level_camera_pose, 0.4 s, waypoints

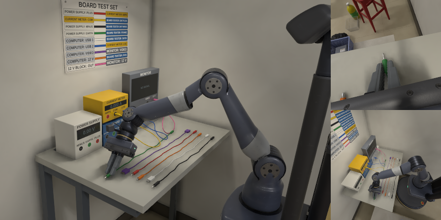R -169 548 896, -29 75 -60, -90 0 44, 9. Base. Camera 569, 2 32 95, 100 -6 0
R458637474471575440410500544009 B500500500

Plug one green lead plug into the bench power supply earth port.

R457623477449574456435500576000
